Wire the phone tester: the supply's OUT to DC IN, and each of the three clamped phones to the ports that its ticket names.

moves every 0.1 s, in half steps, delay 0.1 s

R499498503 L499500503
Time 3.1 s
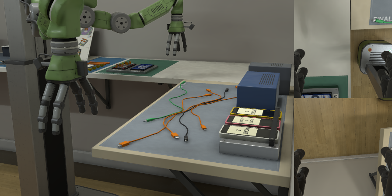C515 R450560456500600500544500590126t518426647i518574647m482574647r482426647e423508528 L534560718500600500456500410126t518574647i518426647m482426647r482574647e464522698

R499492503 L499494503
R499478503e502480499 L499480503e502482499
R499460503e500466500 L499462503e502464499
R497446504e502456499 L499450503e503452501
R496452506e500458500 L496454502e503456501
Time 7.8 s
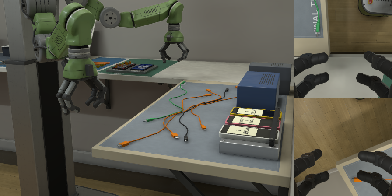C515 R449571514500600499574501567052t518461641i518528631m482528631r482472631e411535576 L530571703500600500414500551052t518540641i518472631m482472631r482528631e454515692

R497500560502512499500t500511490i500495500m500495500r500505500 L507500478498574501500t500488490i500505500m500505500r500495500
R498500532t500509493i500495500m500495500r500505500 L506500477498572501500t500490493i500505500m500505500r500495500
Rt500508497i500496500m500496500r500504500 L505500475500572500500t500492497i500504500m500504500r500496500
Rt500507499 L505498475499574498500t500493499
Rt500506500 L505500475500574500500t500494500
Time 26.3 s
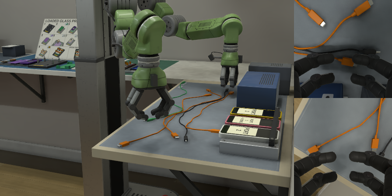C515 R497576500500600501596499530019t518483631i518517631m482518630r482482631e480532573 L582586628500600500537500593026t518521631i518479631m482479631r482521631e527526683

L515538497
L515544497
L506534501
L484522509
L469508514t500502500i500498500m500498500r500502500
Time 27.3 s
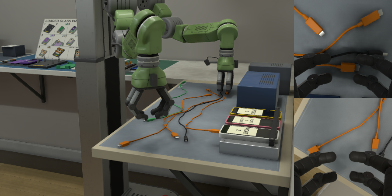C515 R497576500500600501596499530019t518483631i518517631m482518630r482482631e480532573 L578590630500600500523500597038t518527631i518473630m482474631r482526631e524528686

L495488496500432500500
L495490496500428500500
L494490499500428500500
L493490497497428499500
L493490497500428500500
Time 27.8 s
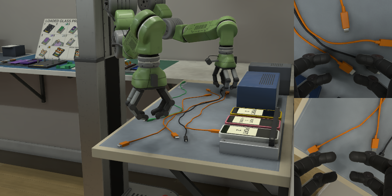C515 R497576500500600501596499530019t518483631i518517631m482518630r482482631e480532573 L577587629500600500461500592037t518526631i518473630m482474631r482526631e524529685

L493490497500428500500
L496492498500432500500
L494494499500446500500
L497494499500462500500
L498496501500480500500
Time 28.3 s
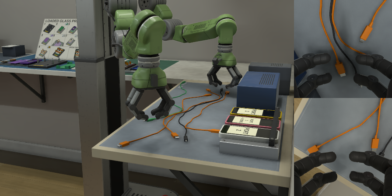C515 R497576500500600501596499530019t518483631i518517631m482518630r482482631e480532573 L576586628500600501420500560037t518526631i518473630m482474631r482526631e524530685

hold
hold
L499500503497518499500t500497500i500503500m500503500r500497500
L498500501497538499500t500495500i500505500m500505500r500495500
L498500501500556500500
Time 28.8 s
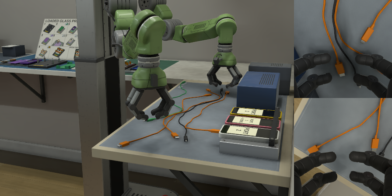C515 R497576500500600501596499530019t518483631i518517631m482518630r482482631e480532573 L576586628500600500426500567032t518524630i518475630m482476631r482524631e524530685

L498500501500568500500t500500499i500502499m500503499r500498499
L499500503500574500500t500496498i500507497m500508496r500492496
Re503500498 L499500503500576500500t500501500i500501500m500501500r500499500e500486500
L499500503500578500500t500498500i500505499m500505499r500495499
L498500501500576500500t500501501i500498502m500497502r500503502
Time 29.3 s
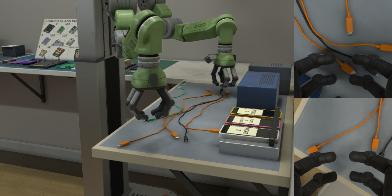C515 R497576500500600501596499530019t518483631i518517631m482518630r482482631e480532573 L576586627500600500489500599024t518521630i518481629m482482629r482518629e524528685

L500500500500576500500t500500501
L500500500500572500500
L499500503500558500500
L499498503500540500500
L499498503500522500500
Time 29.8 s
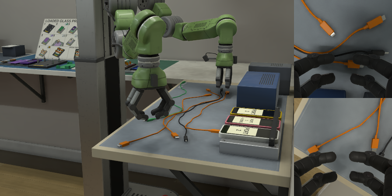C515 R497576500500600501596499530019t518483631i518517631m482518630r482482631e480532573 L576586627500600500536500593026t518521631i518479631m482480630r482520630e524527684

hold
hold
L509518499499498498500
L517538493
L514544495
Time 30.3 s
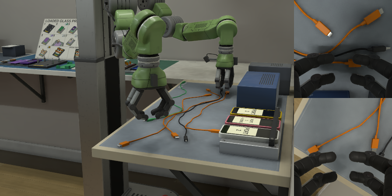C515 R497576500500600500596499530019t518483631i518517631m482518630r482482631e480532573 L578590626500600500539500592026t518521631i518479631m482480630r482520630e525527683

L503536501
L482522510
L465506517t500502500i500498500m500497500r500503500
L470484516500494500500t500506501i500493501m500494500r500506500
R498496504 L485466510500486500500t500506500i500492501
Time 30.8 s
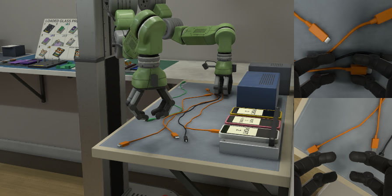C515 R497576500500600501596499530019t518483631i518517631m482518630r482482631e480532573 L574593628500600500536500593033t518525631i518476631m482476631r482524630e523529686

L498464504498466501500t500504500i500495500
L503478501500446500500t500501499i500499500
L503486501500432500500t500499500
L503486501500428500500
L501486504500428500500
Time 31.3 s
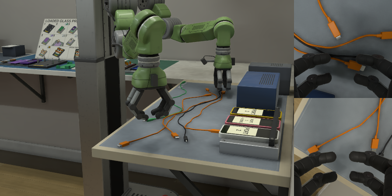C515 R497576500500600501596500530019t518483631i518517631m482518630r482482631e480532573 L574588628500600500485500599037t518526631i518473631m482474631r482526630e523529686

L502486503500432500500
L499490503498444501500
L499494503498460501500
L499496503500480500500
hold
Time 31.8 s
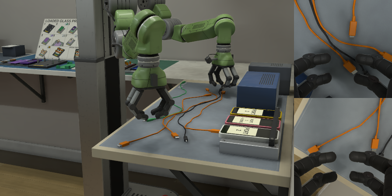C515 R497576500500600501596499530019t518483631i518517631m482518630r482482631e480532573 L575586628500600500450500587036t518526631i518474631m482474631r482526630e523530686

L498498501500500500500
hold
L499500503500498500500t500497500i500503500m500503500r500497500
L499502503500490500500t500495500i500505500m500505500r500495500
L501502504500482500500i500505500
L501502504500478500500t500499499i500503499m500503499r500497499
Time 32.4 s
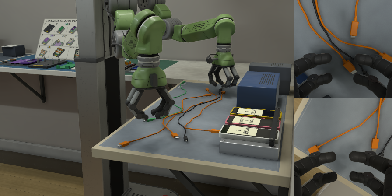C515 R497576500500600501596499530019t518483631i518517631m482518630r482482631e480532573 L575586628500600500445500583028t518522631i518477631m482477631r482523630e523530685

L501504504500478500500t500496497i500508496m500508496r500492496
L502504503500478500500t500502500i500501500m500501500r500499500
L502504503500476500500t500499500i500505499m500505499r500495499
L501504504500476500500t500501501i500497502m500497502r500503502
L499504506500478500500
